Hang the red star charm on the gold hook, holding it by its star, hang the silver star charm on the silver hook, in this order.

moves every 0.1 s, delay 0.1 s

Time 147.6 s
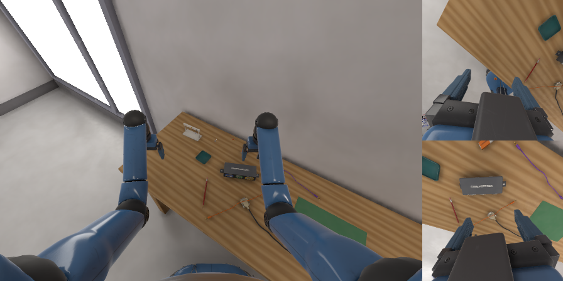C551 R546678370500600500600500499094e548644294 L428677373500600500600500499094e436643297

hold
B501501501
B504503503
B509507505
B513511508
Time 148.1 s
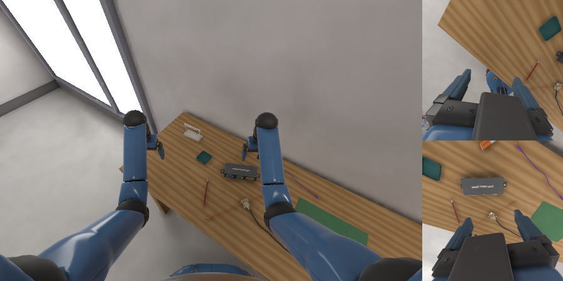C550 R545678371500600500600500499094e547644295 L428676373500600500600500499094e436643298

B517514510
B520517513
B524519515
B526521516
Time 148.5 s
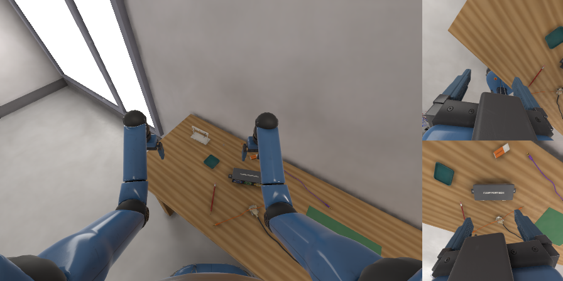C551 R546678370500600500600500499094e549644293 L428677373500600500600500499094e437643296

B528523517
R500500500 L500500500 B530525519
B532526520
B532527520
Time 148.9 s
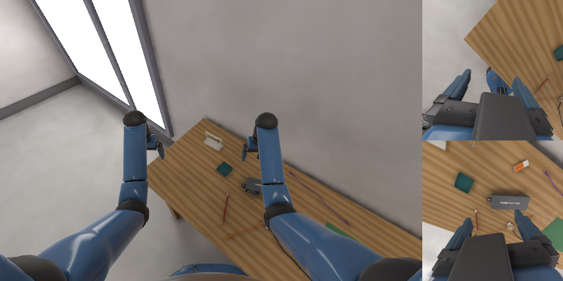C551 R545678371500600500600500499094e549644293 L428676373500600500600500499094e437643296

B532527520
B531526520
B530525519
B528523518
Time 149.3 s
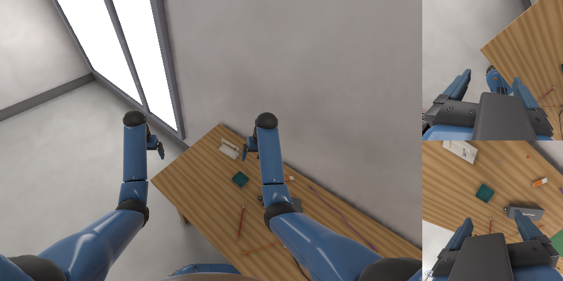C551 R546679370500600500600500499094e550644292 L428677373500600500600500499094e438643295

B526521516
B523519515
B520517513
B516514511
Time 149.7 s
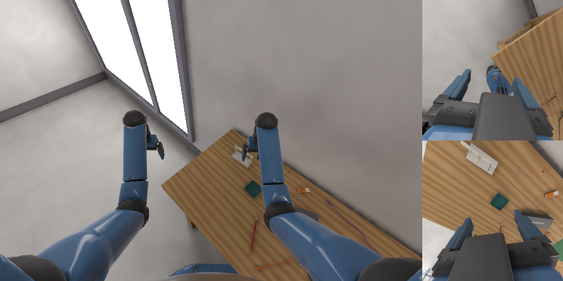C551 R546679370500600500600500499094e549644293 L428677373500600500600500499094e437643296

B513511508
B509507505
B504503502
hold
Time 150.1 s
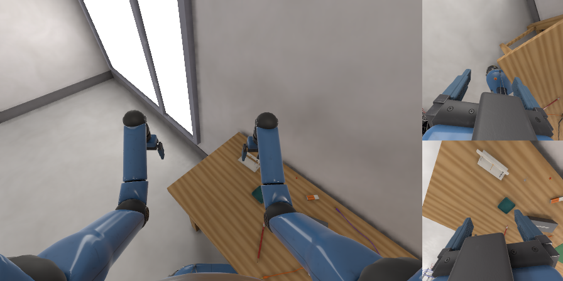C551 R546678370500600500600500499094e549644294 L428677373500600500600500499094e437643297

hold
hold
hold
hold
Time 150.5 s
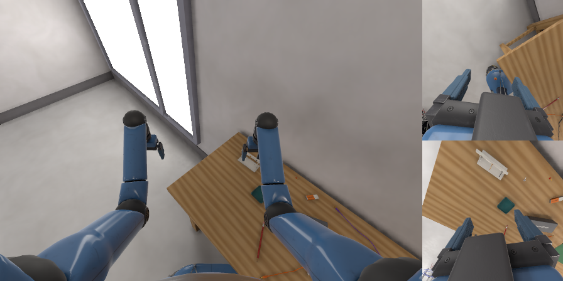C551 R545678371500600500600500499094e547644295 L428676373500600500600500499094e435643298

hold
hold
hold
R502500499500500500460
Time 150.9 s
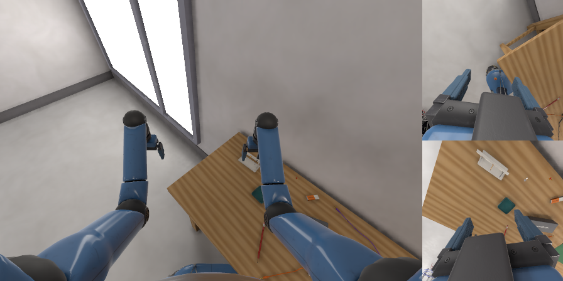C551 R546678370500600500600500499094e548644294 L428677373500600500600500499094e436643297

R506501500501501500460
R512504502503503500460
R523508504505506500500
R533511505507508500460
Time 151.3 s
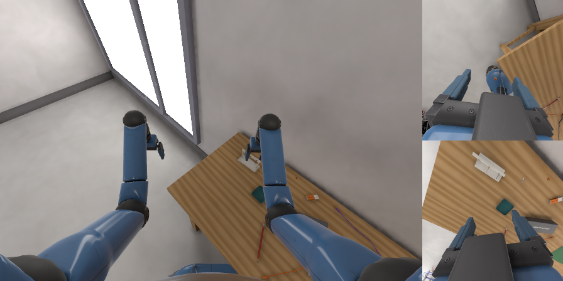C551 R550680371500600503600500495076e549645294 L428677373500600500600500499094e436643297

R543514506509510499460
R551516507510512498460
R554517507511513498460
R554518507511513497462
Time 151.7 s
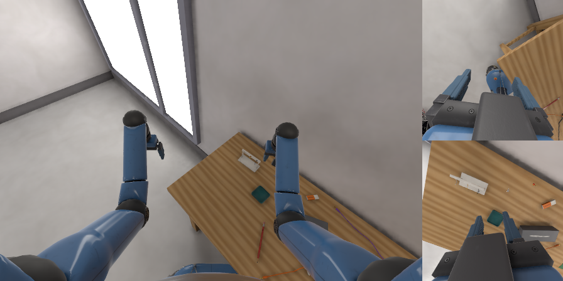C551 R569686374503599516598500479037e554647289 L428677373500600500600500499094e436643297

R554518507511513496500
R553517508511513496500
R553518507510513496500
R552517507510513495500
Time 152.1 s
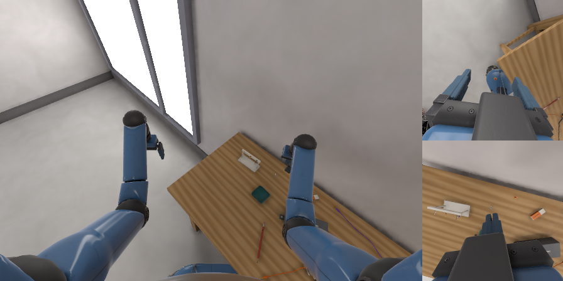C551 R593694377512595530592501460003e560649284 L428677373500600500600500499094e436643297

R547515506509512495500
R541513505508510495500
R534510504507508495500
R526508504505507496500
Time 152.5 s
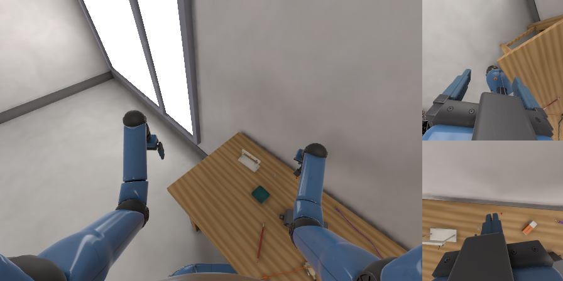C551 R613701379524589538584500446003e565648284 L428677373500600500600500499094e436643297

R517505503503505498500
R511503502502503499500
R505501501
hold
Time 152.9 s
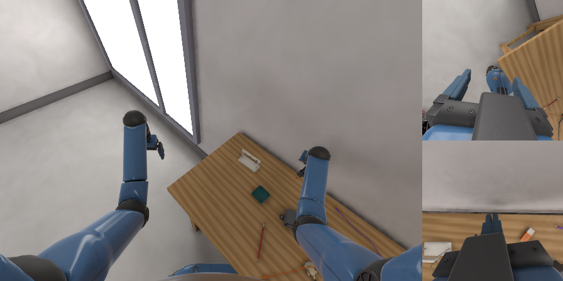C551 R620704380529587540580501441003e567647285 L428677373500600500600500499094e436643297

hold
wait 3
R500502500 L500502500
R500507500e499508499 L500507500e500507500
R500514500e499516499 L500514499e500516500
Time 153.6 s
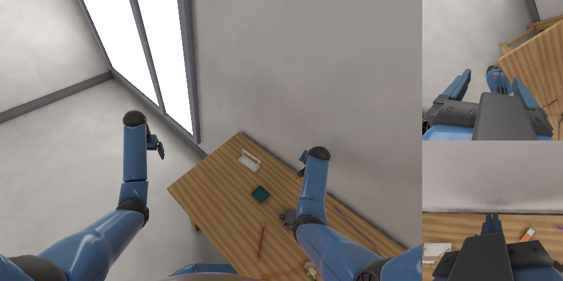C551 R620704380529587540580500441003e568647285 L428677373500600500600500499094e436643297

R500520499e499521499 L500520499e500521500
R500525500e500521500 L500525500e500521499
R500525500e500521500 L500525500e500521499
R500522500e500521500 L500523500e500521500
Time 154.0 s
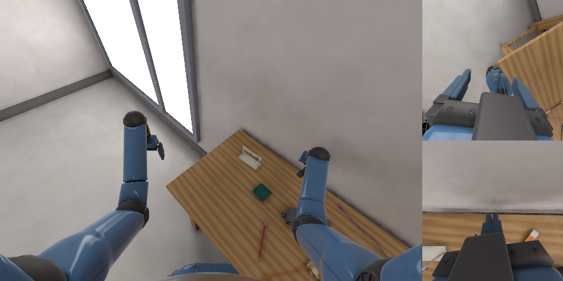C551 R620705380529587540580500441003e567647285 L428678373500600500600500499094e436643297

R500520500e500521500 L500520500e500521500
R500520500e500521500 L500519500e500521500
R500520500e500521499 L500520500e500521500
R500521499e499521499 L500521500e500521500
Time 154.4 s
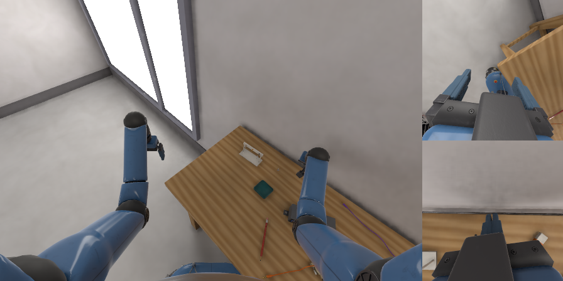C551 R620705380529587540580500441003e568647285 L428678373500600500600500499094e436643297

R500520500e499521499 L500519500e500520500
R500515500e499521499 L500514500e500520501
R500507500e499514499 L500507499e500513501
hold
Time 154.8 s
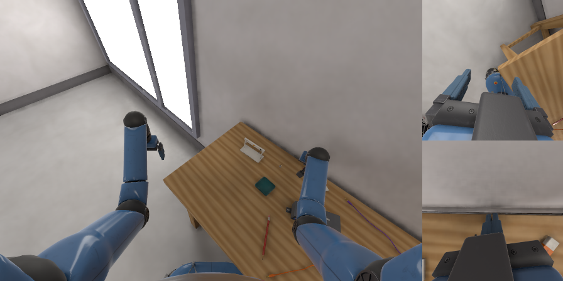C551 R620704380529587540580500441003e567647285 L428677373500600500600500499094e436643297

hold
R500500499
hold
hold
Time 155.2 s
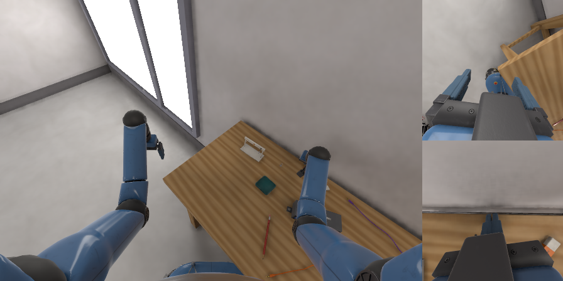C551 R620703380529587540580500441003e567647285 L428676373500600500600500499094e436643297

R500502500500500499500
R500504499
R499505499 L500500500
R500505500
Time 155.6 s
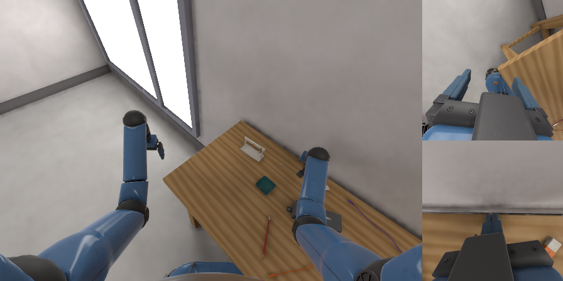C551 R620705380530587540580500441003e567647285 L428677373500600500600500499094e436643297

R500504500
R500504500
R500504500
R500503500
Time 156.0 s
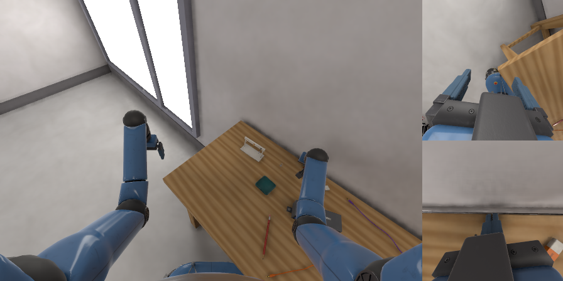C551 R620707380530587540580500441003e567647285 L428677373500600500600500499094e436643297

R500502499
R500504499
R500505499
R500500500
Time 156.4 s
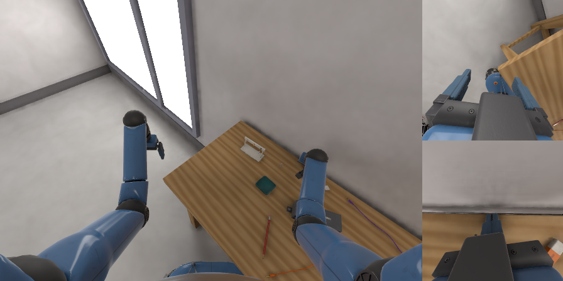C551 R620707381530586541580500441003e568647285 L428676373500600500600500499094e436643298

hold
hold
hold
hold
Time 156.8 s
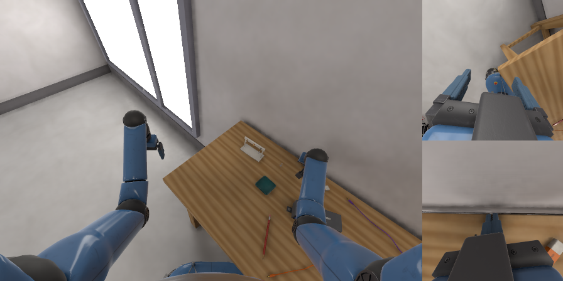C551 R620707380530587540580500441003e567647285 L428677373500600500600500499094e436643297

hold
R498500498
R496500496
R493500494
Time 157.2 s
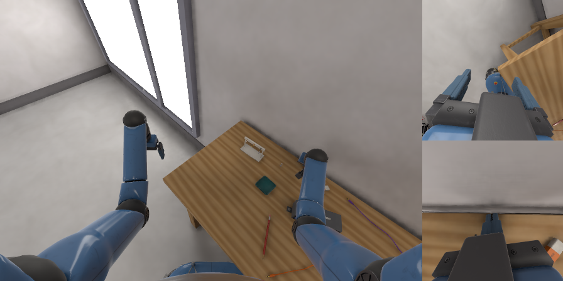C551 R619707380530586540580500441003e567647285 L428677373500600500600500499094e436643297

R492500492
R491500492
R491500492
R491500492
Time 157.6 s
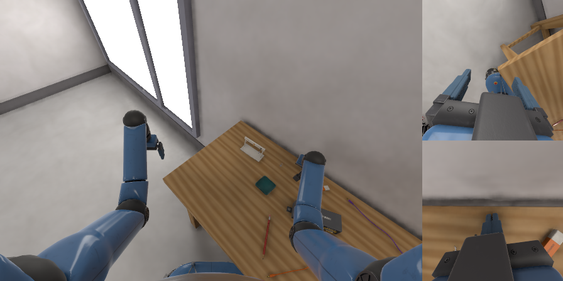C551 R616707377530586540580500441003e565649281 L428677373500600500600500499094e436643297

R491501492
R492500494
R493500495500500500518
R496497497
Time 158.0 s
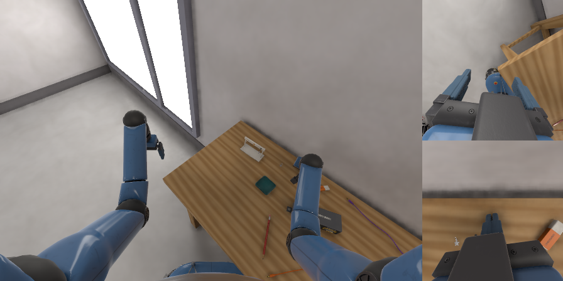C551 R612707374530586540580500441003e562651277 L428677373500600500600500499094e436643297

R499494499500498501500
R499493500498490502500
R499494499496481502500
R498496499494473502500
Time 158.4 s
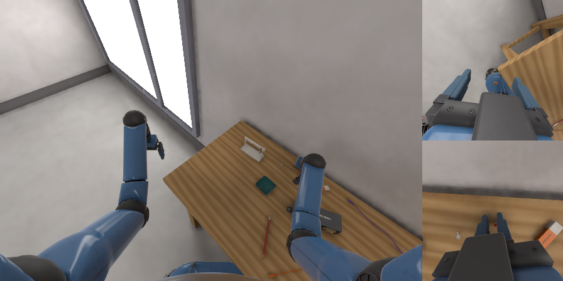C551 R611705373524588541586500449021e562652276 L428677373500600500600500499094e436643297

R498497499493467503500
R497498499491465502500
R497498499490465501500
R496499498489465499500
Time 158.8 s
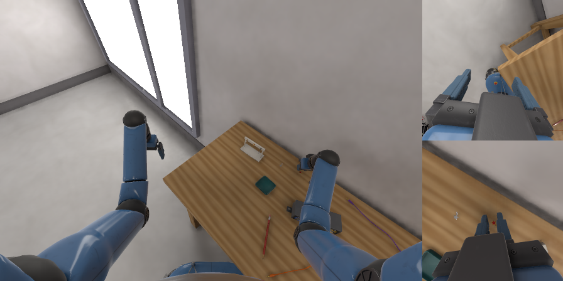C551 R610704373502593537600500496021e568649281 L428677373500600500600500499094e436643297

R496500498489465498500
R497501497488466496500
R497502497488468494500
R497502497489471493500
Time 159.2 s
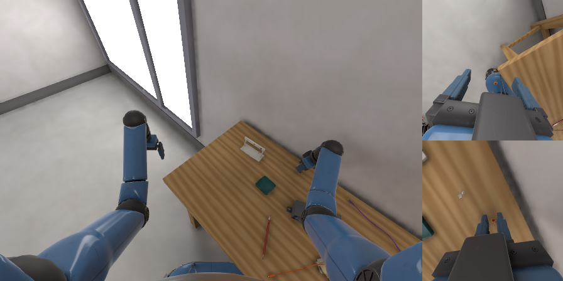C551 R608704372491598518588500547021e574642291 L428677373500600500600500499094e436643297

R498502497491475493500
R498501497493480494500
R498501498495484495500
R499501498497489496500
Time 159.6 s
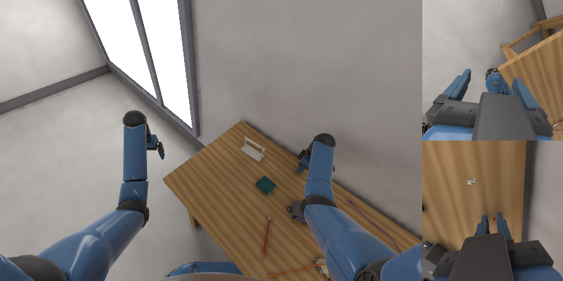C551 R607705370497600503566500575021e574638297 L428677373500600500600500499094e436643297

R500500499498493498500
R500500499499497499500
R500500500
hold
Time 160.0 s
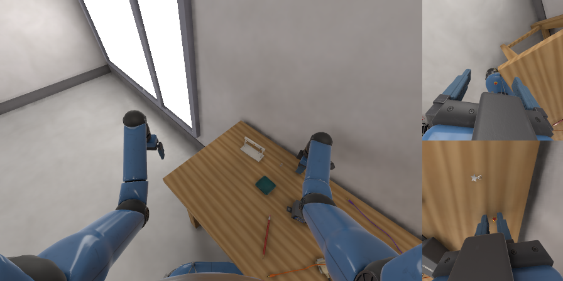C551 R607705370500600500559500581021e573637298 L428677373500600500600500499094e436643297

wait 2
R501502500500501500500
R502504500
R502504500500502500500
R502503500
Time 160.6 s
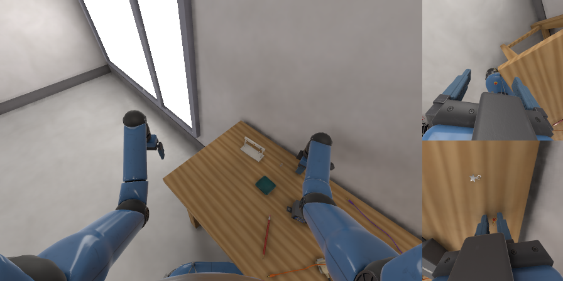C551 R608706370500600500560500580021e574637299 L428677373500600500600500499094e436643297

R501503500500501500500
R500503500
R500503500
R500504500
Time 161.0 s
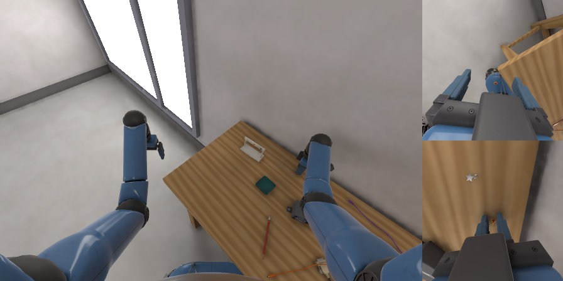C551 R608708370500600500562500579021e574637299 L428677373500600500600500499094e436643297

R500504499
R500504499
R500500500
hold
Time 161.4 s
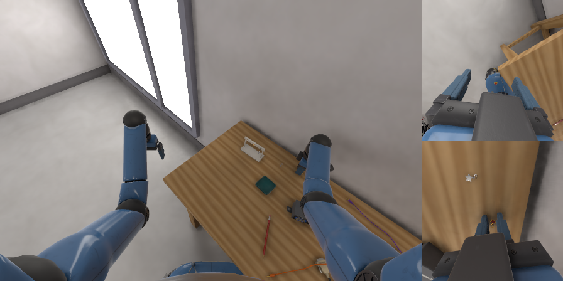C551 R609709371500600500562500579021e574636300 L428677373500600500600500499094e436643298

R500500500
hold
hold
hold
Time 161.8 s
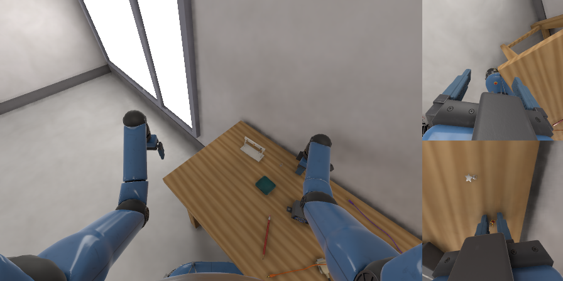C551 R608709370500600500562500579021e574637299 L428677373500600500600500499094e436643297

R500500499500500500491
hold
hold
hold
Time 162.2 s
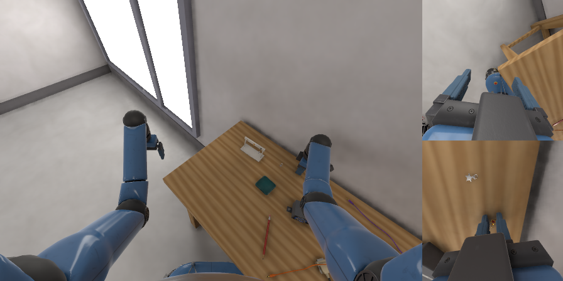C551 R608709370500600500562500579013e574637299 L428677373500600500600500499094e436643297

hold
R500498500
R500495500
R500491500502500502500
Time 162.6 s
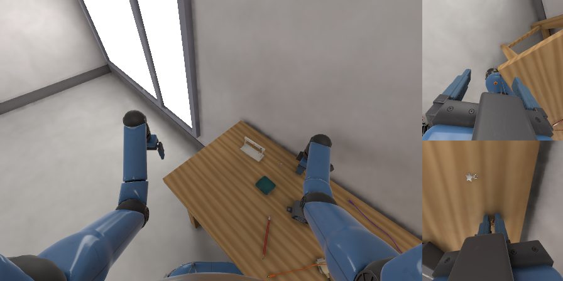C551 R608708370500600500562500579013e574637299 L428677373500600500600500499094e436643297

R500489500504500504500
R500488499505500506500
R500488499504500506500
R500490500503500505500
